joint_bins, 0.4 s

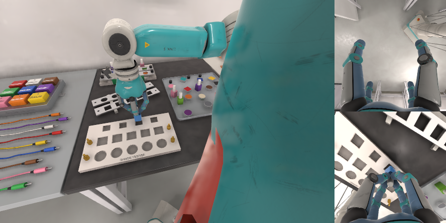R joints 18 43 -35 110 -135 96 1, 363 -288 74, 1 0 -100, -73 -68 -1, 9, tips 0 -10 123, 10 0 123, 0 12 124, -12 0 123. L joints 92 99 -61 105 -64 111 -57, 349 442 527, 0 0 -100, 0 -100 0, 126, tips 0 73 123, 73 0 123, 0 -73 123, -73 0 123. Torso joints 500. Base. Head -60 45. Camera 117 -70 376, 35 -61 -71, -87 -50 0

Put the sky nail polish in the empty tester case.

131 125 123 117 130 125 119 0 128 128 128 128 128 127 128 128 128 128 128 128 128 128 128 128 128 128 128 255 128 128 128 128 128 128 128 128 128 128 128 128 128 128 128 128 128 128
